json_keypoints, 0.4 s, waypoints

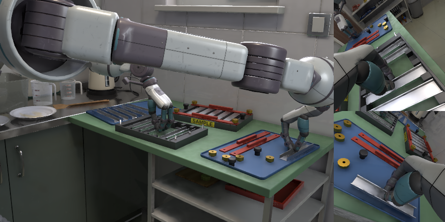R 853 -438 25, 0 -6 -100, 2 100 -6, 0, tips 22 49 153, 30 67 154, 6 67 154. L 641 35 26, 2 3 -100, -12 99 3, 1, tips 21 -47 153, 30 -69 155, 6 -69 155. Base. Camera -315 -945 477, 69 67 -27, 71 -71 2
{"right": {"points": [853.5, -430.6, 145.0, 853.0, -448.1, 25.9, 853.3, -428.2, 24.6], "thumb": [21.5, 48.7, 152.8], "index": [29.9, 66.5, 154.2], "middle": [6.0, 67.2, 153.8]}, "left": {"points": [638.9, 31.1, 146.0, 640.0, 45.7, 26.4, 642.5, 24.8, 25.7], "thumb": [21.4, -47.4, 153.1], "index": [30.4, -68.5, 154.7], "middle": [6.3, -69.4, 155.0]}, "base": [0.0, 0.0, 0.000]}

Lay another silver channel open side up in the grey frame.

{"right": {"points": [853.6, -430.6, 148.0, 853.2, -448.1, 28.9, 853.5, -428.1, 27.6], "thumb": [23.2, 64.8, 146.8], "index": [29.3, 56.4, 150.2], "middle": [6.4, 61.7, 151.7]}, "left": {"points": [638.9, 31.6, 148.0, 639.7, 48.9, 28.4, 643.0, 21.6, 27.7], "thumb": [21.4, -44.1, 153.1], "index": [30.4, -71.1, 154.7], "middle": [6.3, -71.4, 155.0]}, "base": [-0.1, 0.0, 0.000]}
